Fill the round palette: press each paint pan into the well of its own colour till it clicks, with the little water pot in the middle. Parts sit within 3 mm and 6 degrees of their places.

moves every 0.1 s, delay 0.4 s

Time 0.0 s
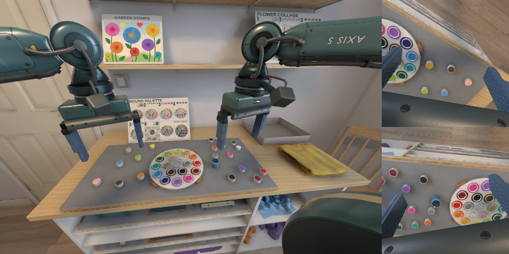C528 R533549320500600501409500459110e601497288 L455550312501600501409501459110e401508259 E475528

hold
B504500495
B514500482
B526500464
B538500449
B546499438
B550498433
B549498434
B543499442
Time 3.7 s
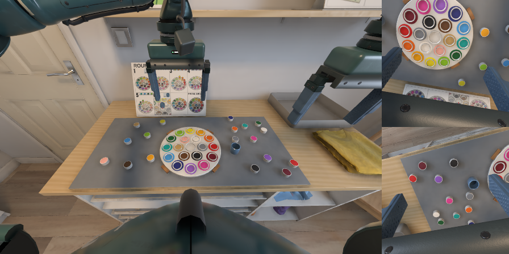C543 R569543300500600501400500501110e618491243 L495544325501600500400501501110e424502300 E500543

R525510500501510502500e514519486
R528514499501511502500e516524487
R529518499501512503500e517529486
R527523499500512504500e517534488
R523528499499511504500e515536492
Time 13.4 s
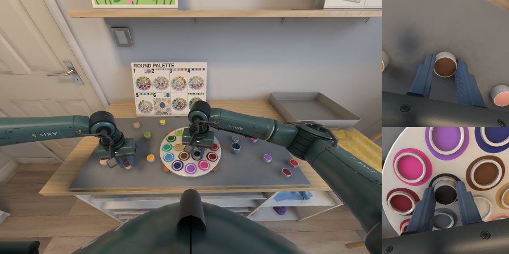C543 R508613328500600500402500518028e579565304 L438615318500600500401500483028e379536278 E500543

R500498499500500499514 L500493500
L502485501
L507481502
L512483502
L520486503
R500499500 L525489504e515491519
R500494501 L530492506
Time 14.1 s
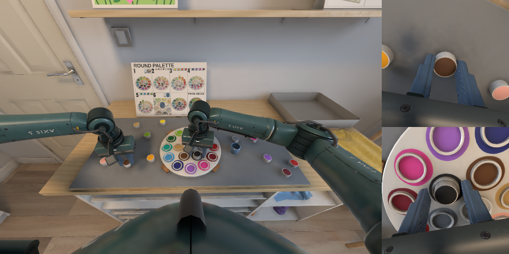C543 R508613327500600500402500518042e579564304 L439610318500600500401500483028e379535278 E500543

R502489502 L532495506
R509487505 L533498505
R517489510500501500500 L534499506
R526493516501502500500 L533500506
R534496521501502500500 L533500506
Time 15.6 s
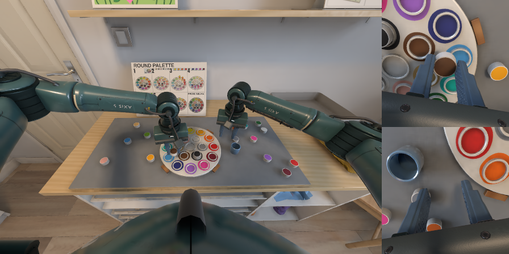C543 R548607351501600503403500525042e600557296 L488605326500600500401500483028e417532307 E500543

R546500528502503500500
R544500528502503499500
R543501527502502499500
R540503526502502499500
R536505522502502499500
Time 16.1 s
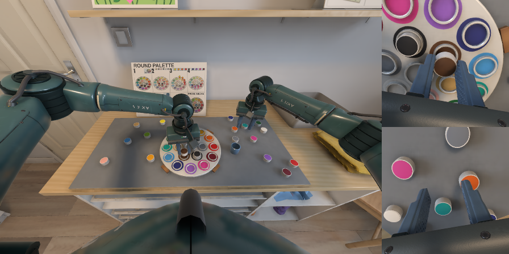C543 R572607365502600506405500530042e603554295 L495607327500600500401500483028e424533309 E500543

R528505518502502499500
R519504512501502499500
R511503508501502499500
R505502504
hold
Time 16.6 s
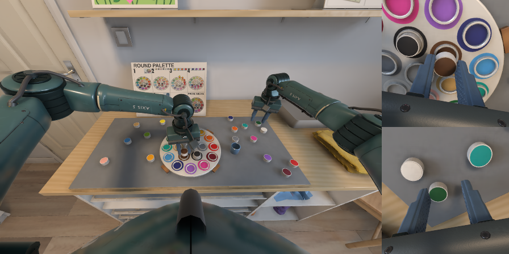C543 R592608377503600508406500534042e599552298 L495607327500600500401500483028e424533309 E500543

hold
R499507499 L499505500
R498514498 L499510500
R498515499 L499512500
R499511500 L500510500
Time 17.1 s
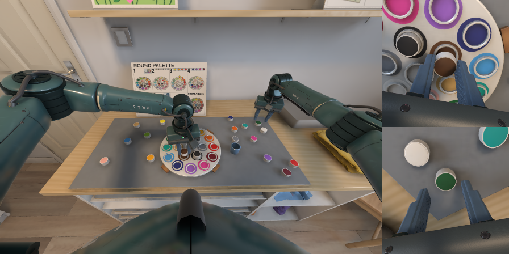C543 R595609379504599509406500535042e597552299 L495607327500600500401500483028e424533309 E500543

R500507500 L500511500
R500504500500500501460 L500513500
R500502500500500501460 L500513500
R500502501500500500462 L500512500
L500505500
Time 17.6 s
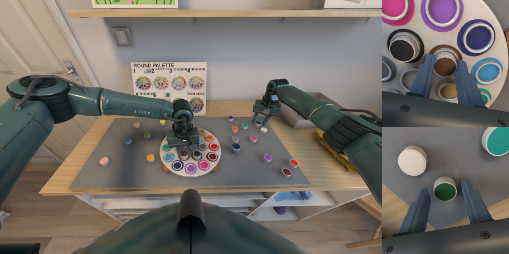C543 R595615379504599509406501535042e596554299 L495612327500600500401500483028e424536310 E500543

L500499500
L500497500
hold
hold
R500494500 L500497500500500500514
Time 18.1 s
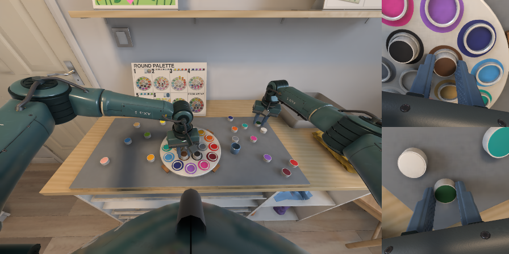C543 R594615379504599509406500535028e596554299 L495612327500600500401500483028e424536310 E500543

R498486499
R490482497 L500499500
R480483495
R467485493
R458488490 L499500500
R451492488 L499495500
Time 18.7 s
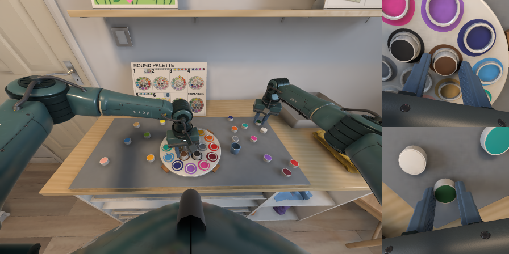C543 R594611379504599510406500535028e598553299 L494611327501600500401501483042e424536310 E500543

R448496487 L497490500
R446498487 L490489499
R446499487 L480492498
R445500487e480507509 L468494498
R446500487 L458496497
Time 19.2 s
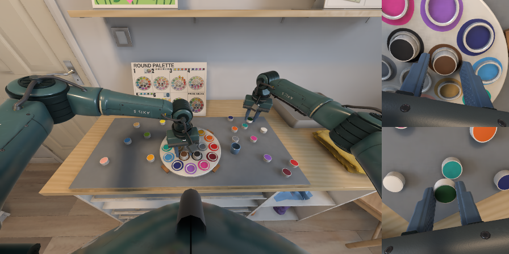C543 R573605374504599510406500535028e597552299 L494610327500600500401500483042e423535309 E500543

R445500487 L450498497
R445500487 L446499496
R446500487 L446500496e458497472
R446500487 L446500497e460497469
R446500487 L445500497e462499466
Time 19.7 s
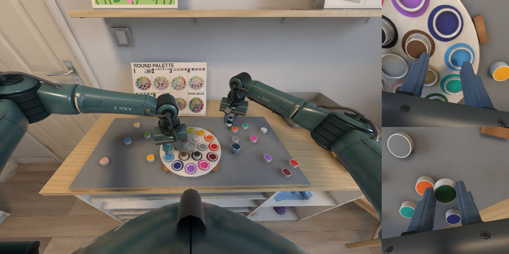C543 R544605368504599510406500535028e586555304 L479606326501600500401501483042e406533302 E500543

R446500488 L445500496499500501500
R445499488 L445500496
R446499487 L446501496
R447501487 L447502497
R451503488 L451503497500500500500
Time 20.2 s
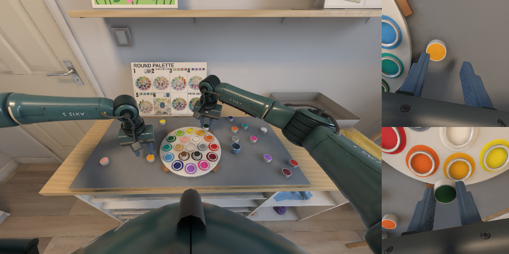C543 R515605361504599510406500535028e568555309 L450606325501600501401501483042e385532285 E500543

R457504490 L457505497
R465505492 L465506497
R476505495 L476505499
R486504497 L485504500
R494502499 L493502500
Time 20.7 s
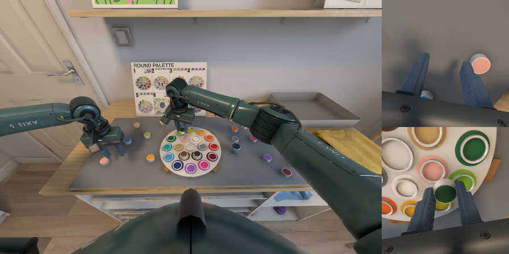C543 R487605355504599509406500535028e546554309 L422607323500600500401500483042e373535267 E500543

hold
R500500500
hold
R500501500
R500505499
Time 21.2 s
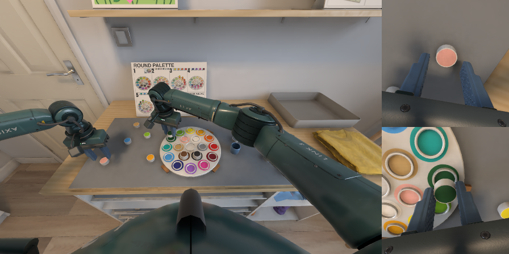C543 R478607353504599510406500535028e539554308 L413609323500600500401500483042e371536263 E500543

R500510498
R499511498
R499510500
R500512500
R500513500
R500513499
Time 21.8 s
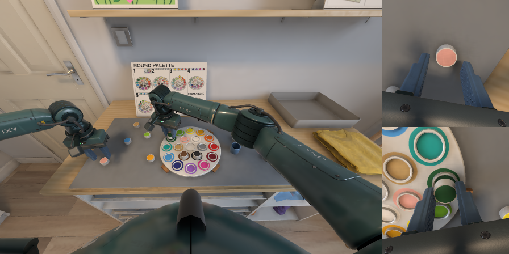C543 R478610353504599510406500535028e539556307 L413609323500600500401500483042e371536263 E500543

hold
R500506499
R500500499
R500498499
hold
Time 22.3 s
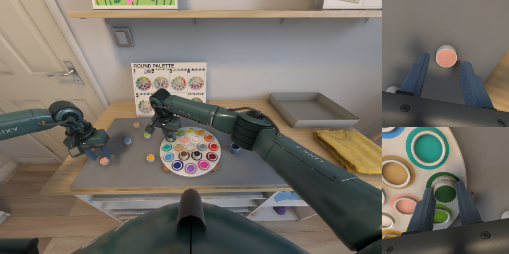C543 R478612353504599511406500535028e539557307 L413609323500600500401500483042e371537263 E500543

hold
hold
R499498500499500500514
hold
hold
hold
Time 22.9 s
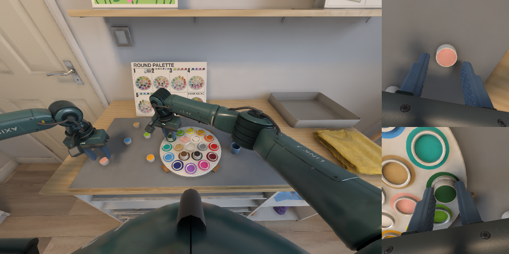C543 R478612353504599510406500535028e539556307 L413609323500600500401500483042e371536262 E500543

R501499500
R501495500e502502499
R503490500
R510490502500499500500
R520491504499498500500
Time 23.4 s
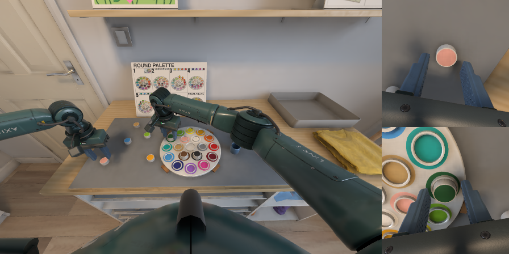C543 R478612353504600509406500535042e539556307 L413609323500600500401500483042e371536263 E500543

R533494507498497501500
R542495509498497501500
R549498510498497500500
R552500510498497500500
R554501511498498500500
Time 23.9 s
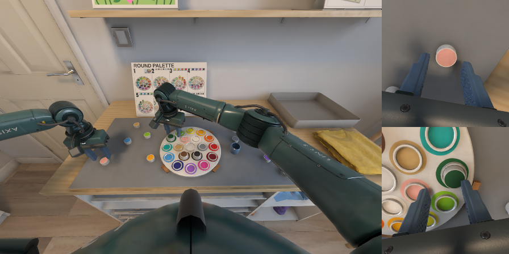C543 R486607354503600508406500533042e547556309 L413609323500600500401500483042e371536263 E500543

R555500512498498500500
R554500511498497500500
R554500511499497500500
R554500511498497501500e533500491
R553501511498497501500e529502490
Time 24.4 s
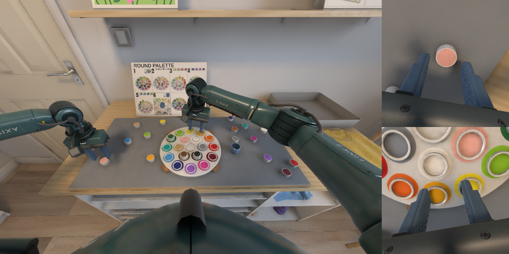C543 R514607360502600505404500528042e570556308 L413609323500600500401500483042e371536263 E500543

R553502511498497500500
R550503510498498500500
R542504509499498500500
R534506507499497500500
R523506505
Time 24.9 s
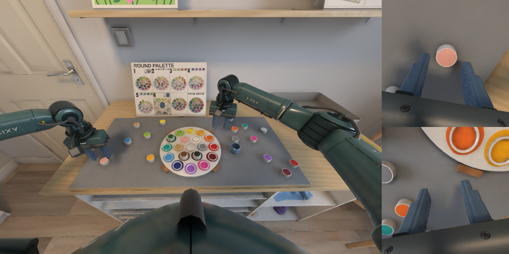C543 R542607365500600502403500522042e587556304 L413609323500600500401500483042e371536263 E500543

R514505503499498500500
R507502501
hold
hold
R500500500
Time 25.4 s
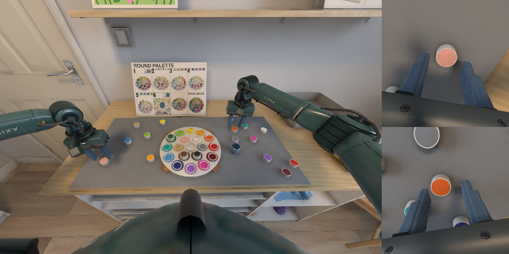C543 R559609368500600500402500518042e592555301 L413609323500600500401500483042e371536263 E500543

R500502500
R500510500
R500518500
R500516500
R500509500
R500503500
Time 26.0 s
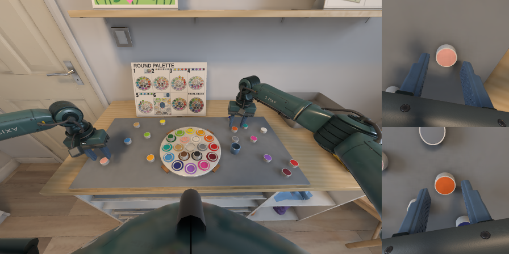C543 R559610368500600500402500518042e592556301 L413609323500600500401500483042e371536263 E500543

hold
R500500500500500500460
R500500500500500500460
R500500500500500500463
hold
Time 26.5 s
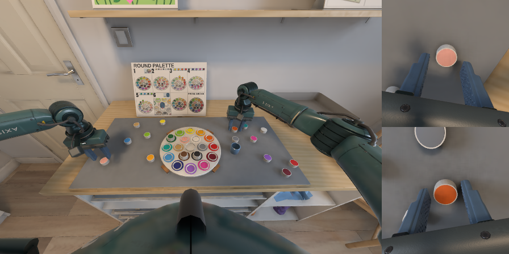C543 R559616368500600500402500518042e592558301 L413609323500600500401500483042e371536263 E500543

R500498500
R499492500
R497485499
R490482495
R481483491
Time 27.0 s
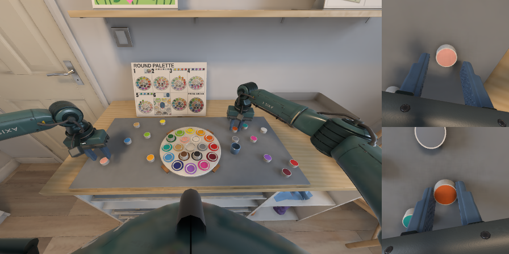C543 R559616368500600500402500518028e592558301 L413609323500600500401500483042e371536263 E500543

R469486486
R458488481
R453493478
R452498478
R458503481
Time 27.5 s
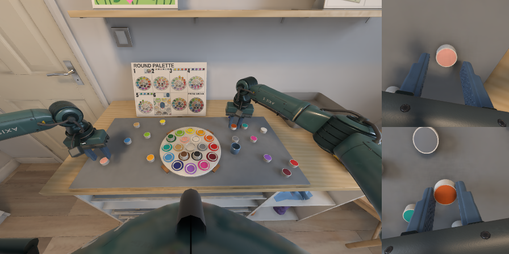C543 R553608365500600500402500518028e591555301 L413609323500600500401500483042e371536263 E500543

R465504484
R476504489
R485503493
R494502497
hold
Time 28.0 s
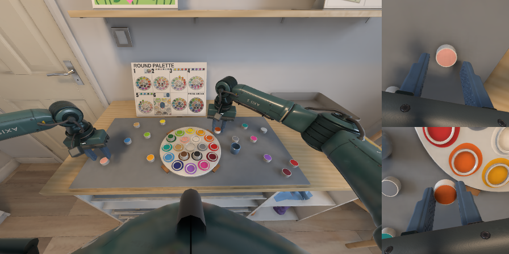C543 R530606355500600500402500518028e584557305 L413609323500600500401500483042e371536263 E500543

hold
R500500501
hold
R500501500 L500501500
R500506500 L500506499
R500512500 L499512499
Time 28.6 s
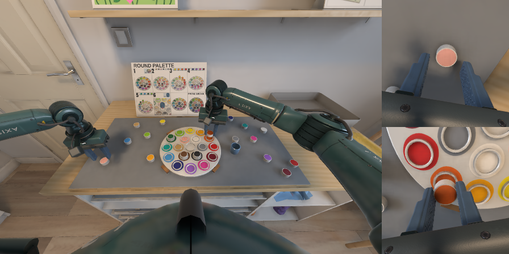C543 R524608353500600500402500518028e582558305 L413609323500600500401500483042e371536263 E500543

R500513500 L499514499
R500511500 L500511499
R500511500 L501507500
R499512500 L500504500500500500460
R500513499 L500502500500500500460e501497501
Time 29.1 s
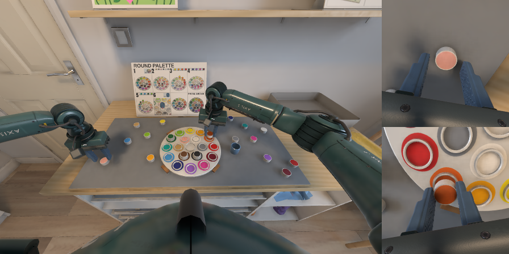C543 R524611353500600500402500518028e581559305 L412612323500600500401500483042e371537263 E500543

L500501501500500500460
R500506499
R500499499e499504500
R500498499e499503500
hold
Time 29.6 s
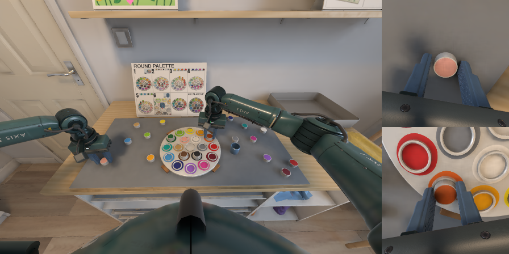C543 R524614354500600500402500518028e581560305 L413615323500600500401500483030e371537264 E500543

hold
hold
hold
L500500499
hold
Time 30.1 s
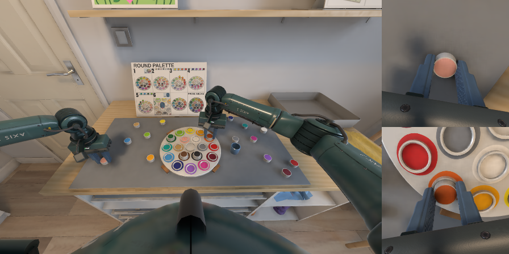C543 R524613353500600500402500518028e581561304 L413615323500600500401500483029e371537264 E500543

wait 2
R500498500499500500514 L500492499
L502484500
L509481503
R500500500 L518483507
L529486511
L537488514
R501495500 L543492516e521491536
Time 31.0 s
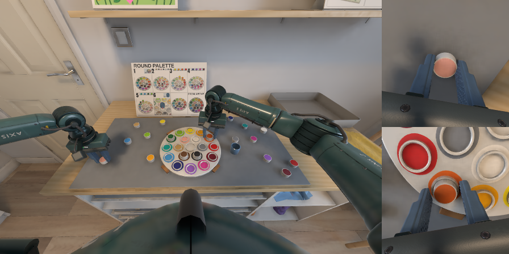C543 R524613353500600499402500518042e581561305 L413611323500600500401500483029e371536264 E500543

R503490500 L546495517
R510488500 L548497517
R518490499 L548499517
R529493499 L547501516
R539495499 L548500517
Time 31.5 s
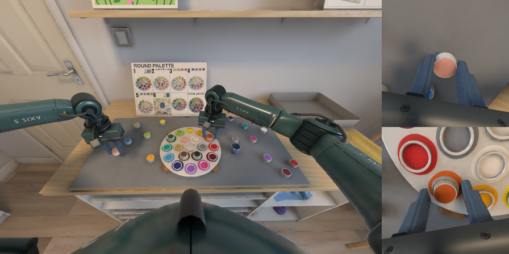C543 R525611353500600499402500518042e582559305 L431604329500600500401500483029e381532280 E500543

R545498499 L548500517e538498530
R548500499 L549500517e542498529
R549501499500500500500 L547500517
R549500499 L547500517
R548501499 L546501517
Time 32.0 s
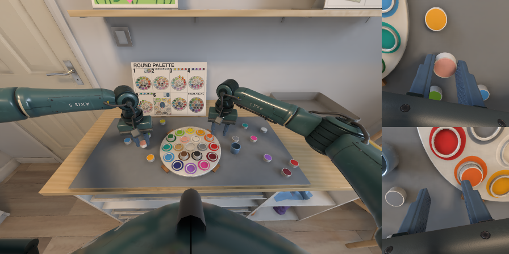C543 R539606352500600499402500518042e594557300 L457604338500600500401500483029e399532298 E500543

R546503499 L544503516
R540505499 L538505513
R531505499 L530505511
R521504499 L520504508
R513504500 L512503505
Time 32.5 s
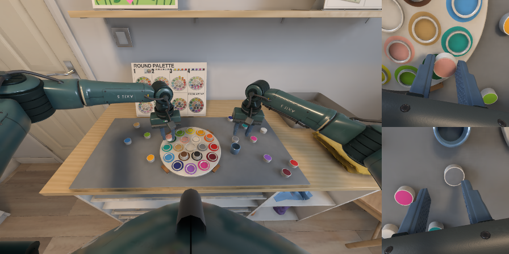C543 R565607351500600500402500518042e609556289 L482604346500600499401500483029e422534309 E500543

R506502500 L506502502
hold
hold
hold
hold
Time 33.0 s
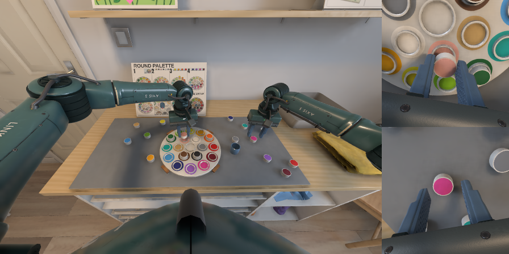C543 R577610351500600499402500518042e613556285 L495607351500600500401500483029e432537311 E500543

R500507500 L498505500
R500513500 L498511500
R500515500 L498512500
R500511501 L500511500
R500507500 L500511500
R500504500500500500460 L500513500
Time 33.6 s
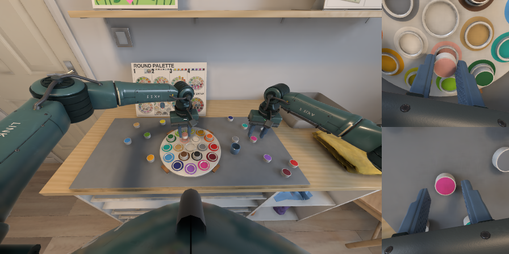C543 R578611351500600499402500518042e613557285 L495608351500600500401500483029e432538311 E500543

R500502500500500500460 L500513499
R500501501500500500460
R500501501500500500467 L500506499
L500499499
L500498499
